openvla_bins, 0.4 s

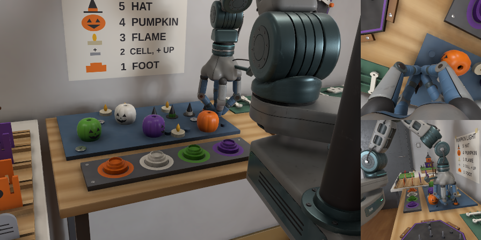R 108 -30 964, -4 92 38, -100 -3 -2, 6, tips 0 -12 156, 13 0 155, 0 12 155, -11 0 156. Camera 377, 4 -92 -38

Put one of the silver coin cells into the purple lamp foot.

131 107 92 128 128 128 0 128 130 126 124 128 126 128 125 126 132 128 126
